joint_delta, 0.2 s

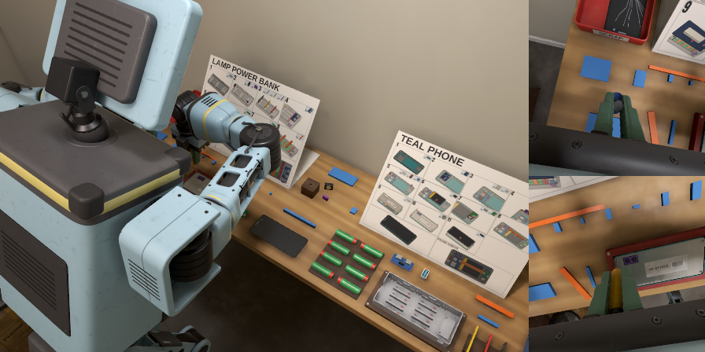R joints 103 -7 -98 78 84 -81 86, 423 118 89, 0 1 -100, -1 -100 -1, 13. L joints 58 69 -55 130 46 -75 59, 433 318 86, 43 0 -90, 0 -100 0, 10. Torso joints 455. Base. Camera -218 -632 1075, 54 40 -75, 59 -81 -1

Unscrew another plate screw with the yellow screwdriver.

R507500489499511510204487 L501500500500501500500490 B500500500
